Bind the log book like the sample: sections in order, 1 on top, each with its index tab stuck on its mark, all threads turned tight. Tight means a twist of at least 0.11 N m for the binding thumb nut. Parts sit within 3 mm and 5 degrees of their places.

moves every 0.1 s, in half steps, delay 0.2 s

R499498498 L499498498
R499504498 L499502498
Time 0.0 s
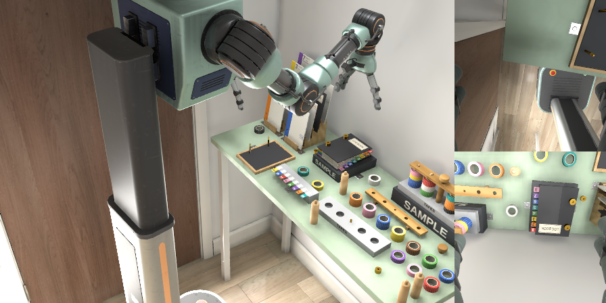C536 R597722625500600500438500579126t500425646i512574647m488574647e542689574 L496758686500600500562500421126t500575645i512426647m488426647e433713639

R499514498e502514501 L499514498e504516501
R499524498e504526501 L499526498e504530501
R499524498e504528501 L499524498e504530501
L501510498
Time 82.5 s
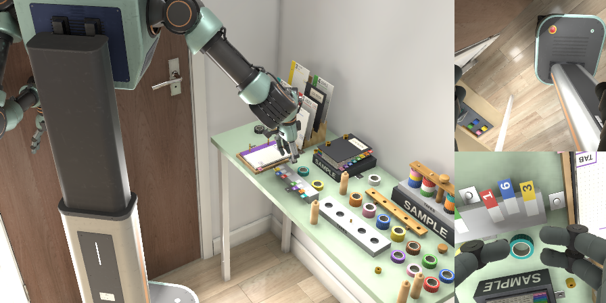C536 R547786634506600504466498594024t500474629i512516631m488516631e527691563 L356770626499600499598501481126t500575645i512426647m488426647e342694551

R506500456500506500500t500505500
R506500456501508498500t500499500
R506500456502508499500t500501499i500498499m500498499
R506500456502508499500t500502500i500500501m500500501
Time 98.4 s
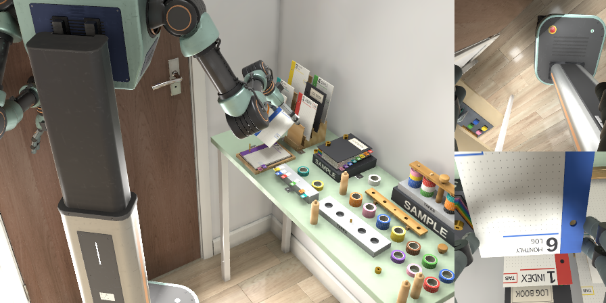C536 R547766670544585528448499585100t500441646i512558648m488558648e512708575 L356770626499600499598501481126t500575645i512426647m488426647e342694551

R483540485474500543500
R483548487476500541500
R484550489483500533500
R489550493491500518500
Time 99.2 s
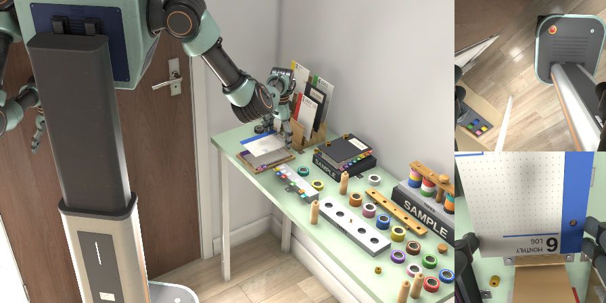C536 R541786665498600501448498586100t500441646i512558648m488558648e514708592 L356770627499600499598501481126t500575645i512426647m488426647e342694551

hold
R500498500
hold
R501502504498500499500
R502506507
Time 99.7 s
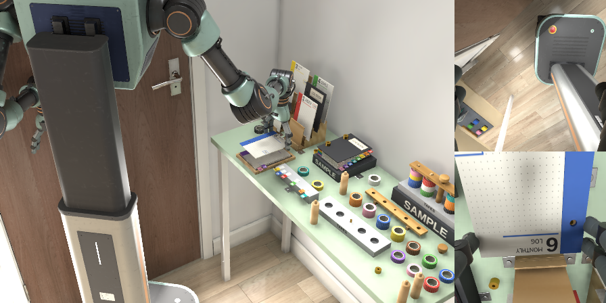C536 R541787665499600502448498586100t500441646i512558648m488558648e514708592 L356770627499600499598501481126t500575645i512426647m488426647e342694551

R502510507
R501512504
R500514500
R499516498
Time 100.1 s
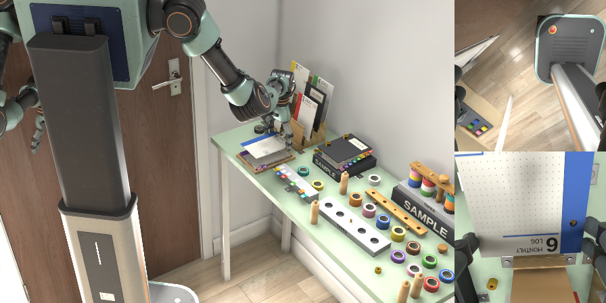C536 R542788666499600501448499586100t500441646i512558648m488558648e513708595 L356770627499600499598501481126t500575645i512426647m488426647e342694551

R499520498501502498500
R498524499
R498526499
R498522499
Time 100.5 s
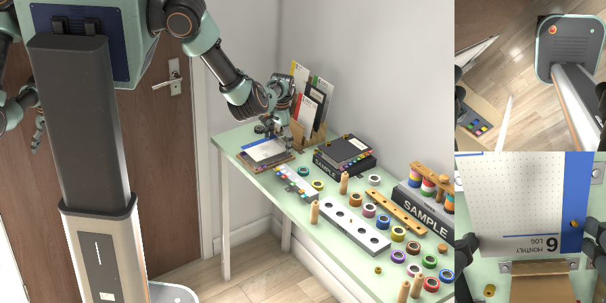C536 R542792666500600501449499586100t500441646i512558648m488558648e511709597 L356770627499600499598501481126t500575645i512426647m488426647e342694551

R498514499
hold
hold
hold
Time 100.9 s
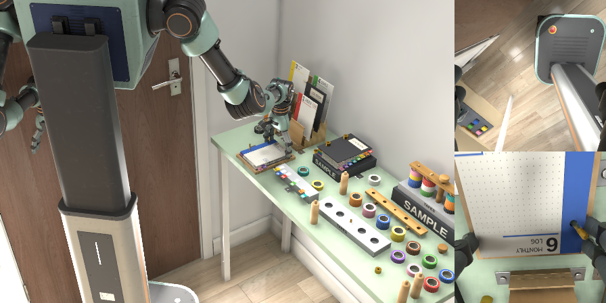C536 R542797666500600501449499586100t500441646i512558648m488558648e510709599 L356770627499600499598501481126t500575645i512426647m488426647e342694551

hold
hold
R501500498
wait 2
Rt500511501i500493500m500493500
Rt500504500i500497500m500497500
Rt500499500i500501500m500501500
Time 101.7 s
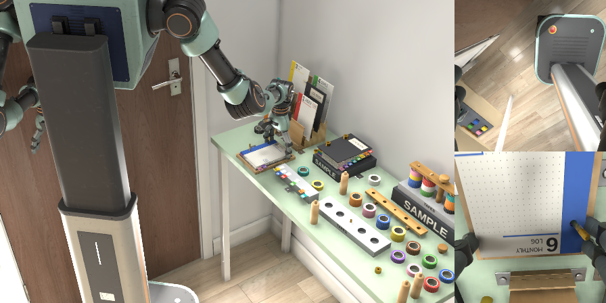C536 R542797666500600501449499586100t500441646i512558647m488558647e510709599 L356770627499600499598501481126t500575645i512426647m488426647e342694551

Rt500498500i500502501m500502501
Rt500497501i500503501m500503501
Rt500496500i500504500m500504500
Rt500495500i500503500m500502500
Ri500501500
R498496499t500498500
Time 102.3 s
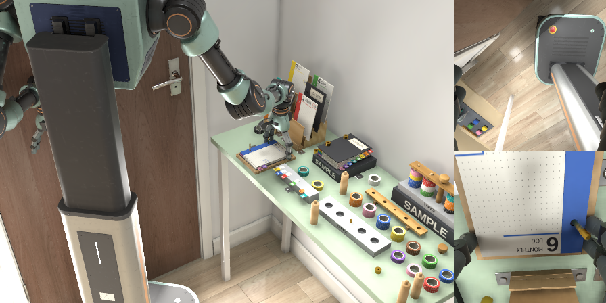C536 R542798666500600501449499586107t500437646i512562648m488562648e510709599 L356770627499600499598501481126t500575645i512426647m488426647e342694551

R498476499
R498450499i500501500m500501500
R499438498i500501499m500502499
R499440498i500502499
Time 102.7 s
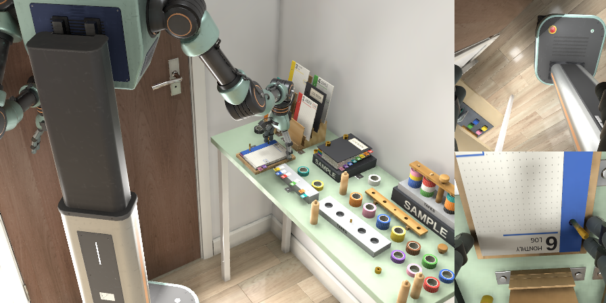C536 R542796666500600501449499586112t500434646i512563648m488563648e510709598 L356770627499600499598501481126t500575645i512426647m488426647e342694551

R499462498
hold
hold
hold
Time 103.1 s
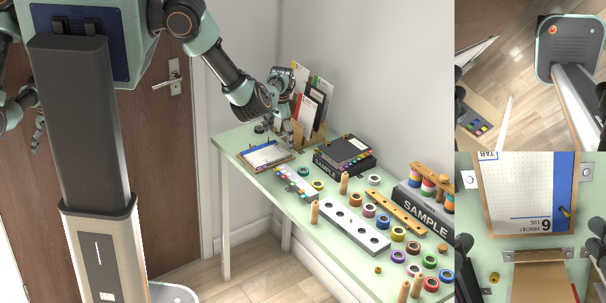C536 R542785666500600501449499586114t500434646i512564647m488564647e514707593 L356770626499600499598501481126t500575645i512426647m488426647e342694551

R499498498t500504500i500497500m500497500
R498496493t500512500i500489500m500488500
R499496489500502500500i500489500m500488500
R498496485501504498500t500509500i500489500m500488500
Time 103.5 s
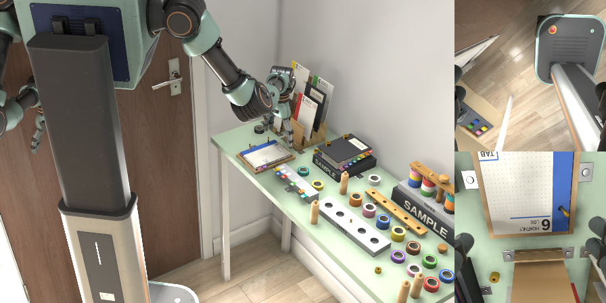C536 R542785666500600501449499586113t500434646i512564647m488564647e514707593 L356770627499600499598501481126t500575645i512426647m488426647e342694551

R498494483501504498500t500505500i500489500m500488500
R497494481502504499500t500504499i500489498m500488496
R498494477502506499500t500505499i500489494m500488492
R498494470501508498500t500507500i500488489m500487486
